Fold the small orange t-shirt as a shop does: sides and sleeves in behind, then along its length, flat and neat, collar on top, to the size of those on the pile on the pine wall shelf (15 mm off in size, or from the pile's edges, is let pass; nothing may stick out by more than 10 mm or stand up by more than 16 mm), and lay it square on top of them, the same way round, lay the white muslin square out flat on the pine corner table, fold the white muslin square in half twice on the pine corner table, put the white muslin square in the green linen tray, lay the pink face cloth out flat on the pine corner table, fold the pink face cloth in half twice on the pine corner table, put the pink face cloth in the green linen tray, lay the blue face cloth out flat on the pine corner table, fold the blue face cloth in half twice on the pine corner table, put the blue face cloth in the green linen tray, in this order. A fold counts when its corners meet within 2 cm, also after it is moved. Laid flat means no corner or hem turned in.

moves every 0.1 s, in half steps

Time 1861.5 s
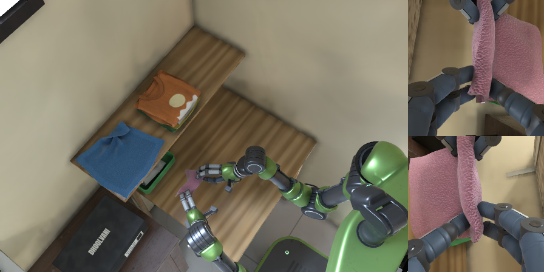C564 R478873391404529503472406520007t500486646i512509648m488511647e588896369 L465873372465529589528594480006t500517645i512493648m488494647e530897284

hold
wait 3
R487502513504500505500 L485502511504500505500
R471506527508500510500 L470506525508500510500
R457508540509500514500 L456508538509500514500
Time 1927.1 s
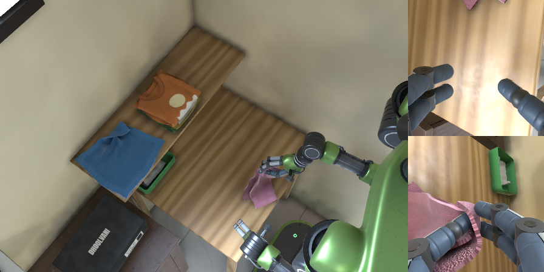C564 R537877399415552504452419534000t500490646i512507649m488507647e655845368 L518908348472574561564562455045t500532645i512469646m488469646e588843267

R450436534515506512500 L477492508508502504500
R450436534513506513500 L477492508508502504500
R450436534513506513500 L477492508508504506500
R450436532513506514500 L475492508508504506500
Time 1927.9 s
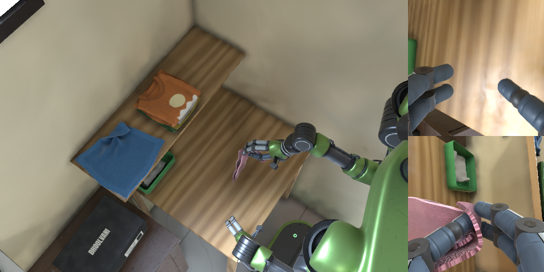C564 R521857409409537516467409524000t500490646i512507649m488507647e642850375 L510905351471565571557571459045t500532645i512469646m488469646e588845274

R446436527514504516500 L463488510518510509500
R447440524514504516500 L465488510516508509500
R462456517 L473492507513506506500
hold
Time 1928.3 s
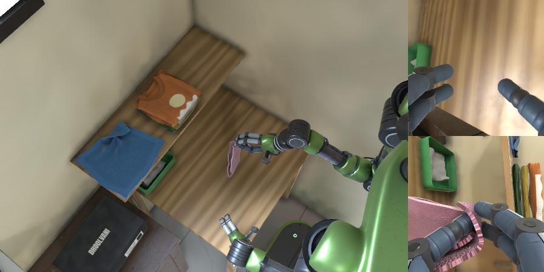C564 R513848413406529520474405519000t500491646i512507649m488507647e635851378 L504904353472557577553576463045t500532645i512469646m488469646e587846278

hold
hold
hold
L502498499
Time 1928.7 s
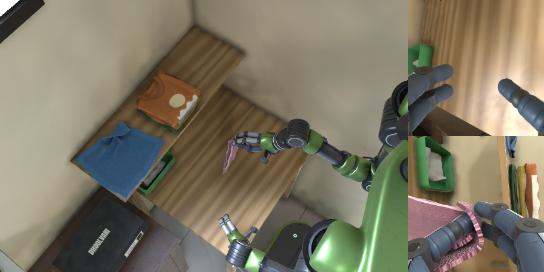C564 R512848413406529520475405518000t500491646i512507649m488507647e634851379 L504903353472557577552577463045t500532645i512469646m488469646e587846279

hold
hold
L504498499
R504498499
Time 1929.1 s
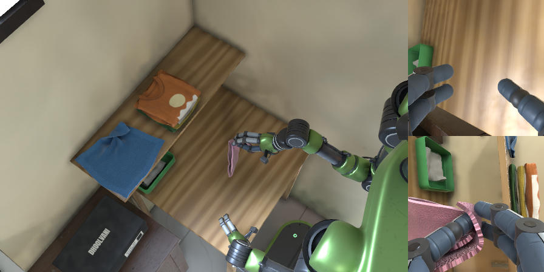C564 R512848413406529520475405518000t500491646i512507649m488507647e634851379 L504903353472557577552577463045t500532645i512469646m488469646e587846279

hold
hold
hold
hold
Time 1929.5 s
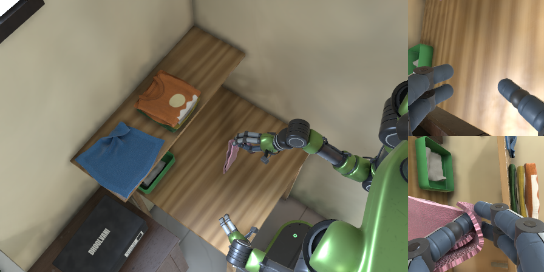C564 R513848413406529520475405518000t500491646i512507649m488507647e634851379 L504903353472557577552577463045t500532645i512469646m488469646e587846279

hold
hold
hold
hold
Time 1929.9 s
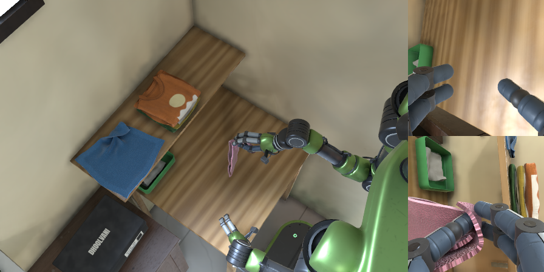C564 R513848413406529520475405518000t500491646i512507649m488507647e634851379 L504903353472557577552577463045t500532645i512469646m488469646e587846279

hold
hold
hold
hold
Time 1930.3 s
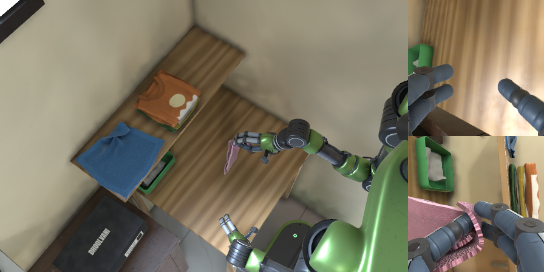C564 R513848413406529520475405518000t500491646i512507649m488507647e634851379 L504903353472557577552577463045t500532645i512469646m488469646e587846279

hold
hold
hold
hold
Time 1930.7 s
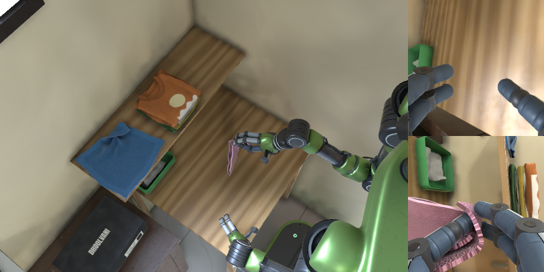C564 R513848413406529520475405518000t500491646i512507649m488507647e634851379 L504903353472557577552577463045t500532645i512469646m488469646e587846279

hold
hold
hold
hold
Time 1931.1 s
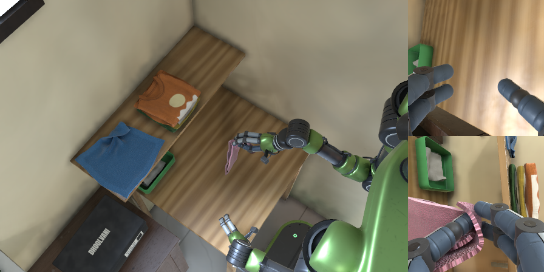C564 R513848413406529520475405518000t500491646i512507649m488507647e634851379 L504903353472557577552577463045t500532645i512469646m488469646e587846279

hold
hold
hold
hold
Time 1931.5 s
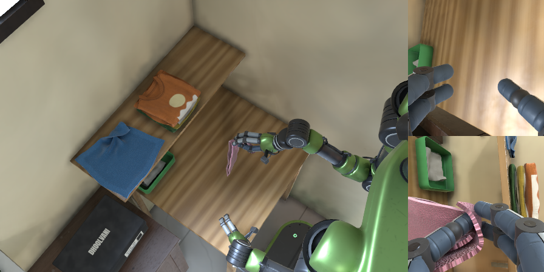C564 R513848413406529520475405518000t500491646i512507649m488507647e634851379 L504903353472557577552577463045t500532645i512469646m488469646e587846279

hold
hold
hold
hold
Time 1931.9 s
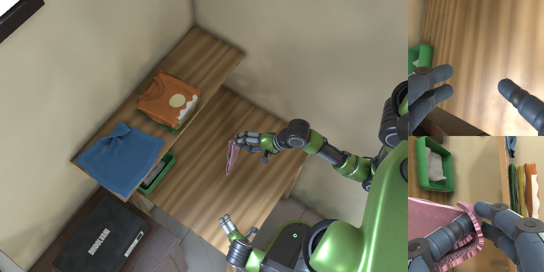C564 R513848413406529520475405518000t500491646i512507649m488507647e634851379 L504903353472557577552577463045t500532645i512469646m488469646e587846279

hold
hold
hold
hold
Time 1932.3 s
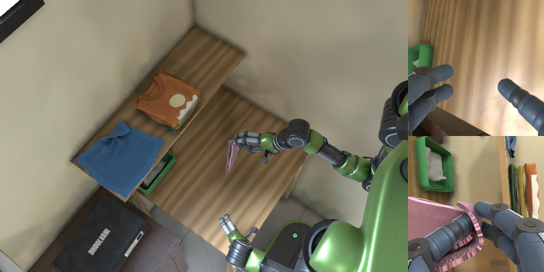C564 R513848413406529520475405518000t500491646i512507649m488507647e634851379 L504903353472557577552577463045t500532645i512469646m488469646e587846279

hold
hold
hold
hold
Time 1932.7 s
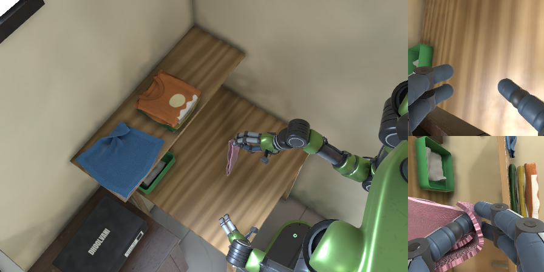C564 R513848413406529520475405518000t500491646i512507649m488507647e634851379 L504903353472557577552577463045t500532645i512469646m488469646e587846279

hold
hold
hold
hold
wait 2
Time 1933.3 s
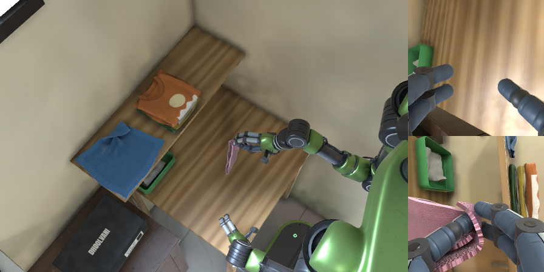C564 R513848413406529520475405518000t500491646i512507649m488507647e634851379 L504903353472557577552577463045t500532645i512469646m488469646e587846279

hold
hold
hold
hold
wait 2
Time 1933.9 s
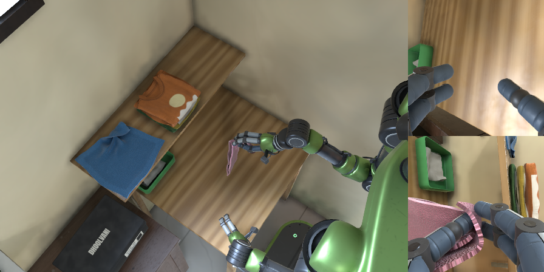C564 R513848413406529520475405518000t500491646i512507649m488507647e634851379 L504903353472557577552577463045t500532645i512469646m488469646e587846279

hold
R487502487502490499500 L501500497498500501500
R473504476502480499500 L501500496497498499500
R459506467504472499500 L500500494496498499500
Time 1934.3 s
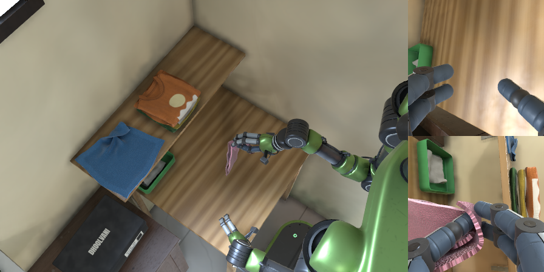C564 R511848411406529517474405517000t500491646i512506649m488507647e633852379 L504903353472557577552577463045t500532645i512469646m488469646e587846279

R454508465504470499500 L500500494495498498500
R454510465503470497500 L498500494
R454508463503468497500 L498502494496496499500
R454508463503468497500 L497502492496496499500
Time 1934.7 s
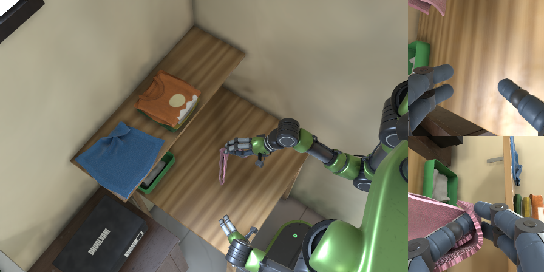C564 R504849406405530502471405510000t500491646i512506649m488507647e626852382 L504904352471559575554575461045t500532645i512469646m488469646e587846279

R454508463502468499500 L500502494496496499500
R454508463502468499500 L500500494495498498500
R455508462502468499500 L500500494
R454508463503468497500 L499500492495498498500
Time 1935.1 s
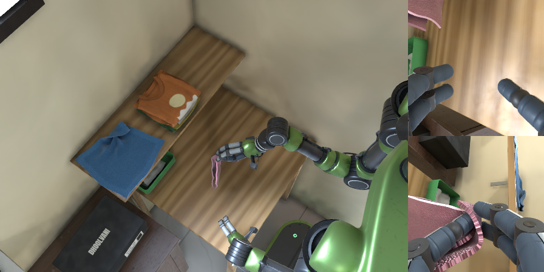C564 R496851400406531486469405504000t500491646i512506649m488506647e618852384 L504904351471561573555574460045t500532645i512469646m488469646e587846279

R454506463503468497500
R454506463503468497500 L500500494496496499500
R455508462503468497500 L500500494496496499500
R459512465503468497500 L501502491
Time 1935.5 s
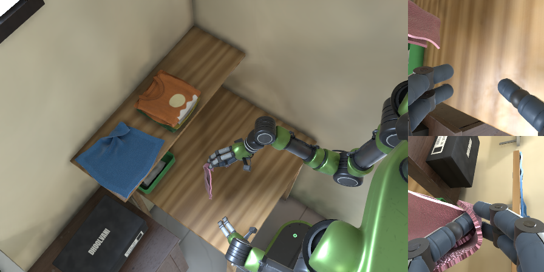C564 R488852394410532470467406497000t500491646i512506649m488506646e609852387 L503904350470563571556572460045t500532645i512469646m488469646e587846278

R466514469503470497500 L501502491496496499500
R478520478503470497500
R491528486505472496500 L502500493495498498500
R504536494504474494500 L502500493495498498500
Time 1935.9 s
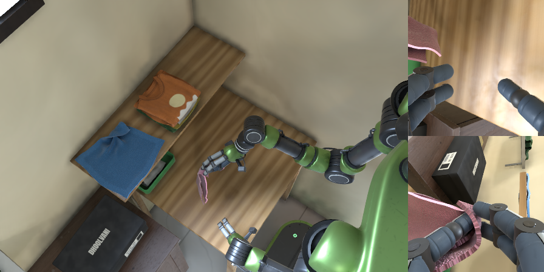C564 R484856389417535457466406490000t500491646i512506648m488506646e602850389 L503905349469565569557571459045t500532645i512469646m488469646e587846278

R515540499504476494500 L500500494
R523544505504478492500 L501500496497498497500
R529546509506480494500 L501500496497498497500
R534548514508482493500 L501502496497498497500
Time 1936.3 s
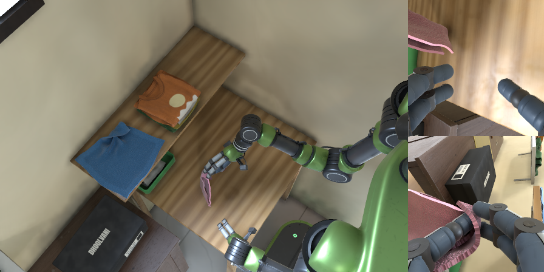C564 R487863389424539448465408483000t500491646i512505648m488506646e601850390 L503905348470567568559569458045t500532645i512469646m488469646e586846279

R541550516508484493500 L501502497496498499500
R548552522509488495500 L501500497496498499500
R553554524509490495500 L501500497497498497500
R553554526511490496500 L501500497497498497500
